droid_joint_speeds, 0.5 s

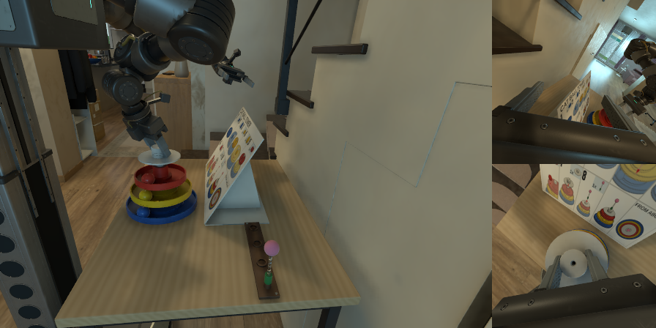R joints 73 -3 -122 128 -68 -59 -14, 294 1 183, 29 35 -89, 76 -64 0, 43. L joints 31 55 -23 83 -60 37 -132, 554 332 362, 33 -92 -23, -89 -38 24, 110. Torso joints 901. Camera 439 -721 459, 14 91 -40, 99 -13 6

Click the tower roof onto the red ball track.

[-0.16, 0.16, 0.01, -0.14, 0.32, -0.06, -0.53, 0.70, 0.00, 0.00, 0.00, 0.00, 0.00, 0.00, 0.00, 0.00, 0.000]
